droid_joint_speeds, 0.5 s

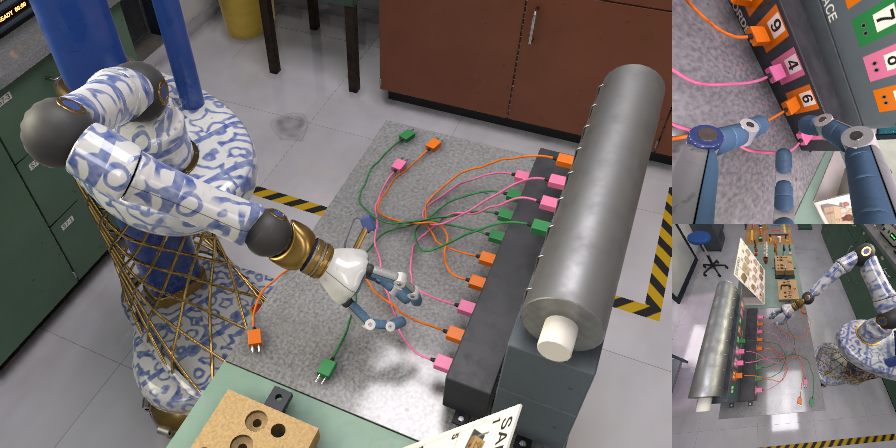R joints 46 60 59 113 -2 -13 2, 655 117 885, 68 51 -52, 73 -56 40, 35, tips 0 -26 147, 21 13 147, -22 13 147. Torso joints 493. Base. Camera 1103 -331 1754, -55 40 -73, 64 77 -6

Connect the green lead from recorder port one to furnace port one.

[0.01, -0.03, 0.19, 0.41, -0.22, 0.17, -0.14, 0.76, 0.000, 0.000, 0.000, 0.000, 0.000, 0.000, 0.000, 0.000, 0.000, 0.000, 0.000, 0.000, 0.000]
